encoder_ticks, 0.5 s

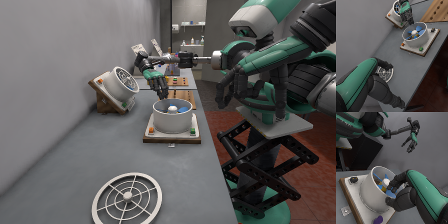R joints 96 42 -77 86 142 -79 -73, 476 -46 976, -18 36 -92, -38 84 40, 17, tips 15 31 125, 24 63 126, 7 63 125, -10 40 66, -21 39 59. L joints 129 107 -73 125 119 -94 -9, 323 359 1094, -1 0 -100, -81 59 0, 92, tips 15 6 125, 23 -100 126, 6 -102 125, -10 -40 66, -21 -39 60. Torso joints 179. Camera 523 656 1237, -9 -90 -43, -99 11 -1
3135,2530,1166,3026,3668,1154,1213,17,15,31,125,24,63,126,7,63,125,-10,40,66,-21,39,59,3521,3266,1220,3469,3399,984,1946,92,15,6,125,23,-100,126,6,-102,125,-10,-40,66,-21,-39,60,179

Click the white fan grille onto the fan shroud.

3181,2860,1210,3340,3594,1281,1464,17,15,30,125,24,63,126,7,63,125,-10,40,66,-21,40,58,3433,3185,1136,3392,3337,1113,1856,76,15,-1,125,24,-90,125,6,-93,125,-10,-40,66,-22,-39,59,179
